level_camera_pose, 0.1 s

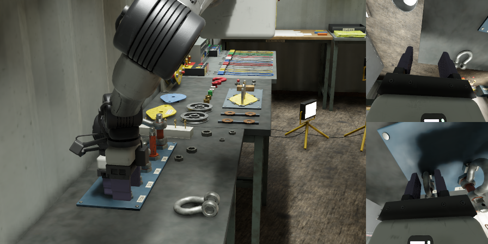R -203 559 1162, -1 100 0, 21 0 98, 33. L -128 432 895, 0 100 0, 19 0 98, 58. Base. Camera 597, -1 31 95, 100 2 0
R449640541499600500521500598033 L468608474500600500519500598058 B500500500

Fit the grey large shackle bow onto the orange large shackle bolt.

R449632541499600500522500598049 L471609477500600500519500598094
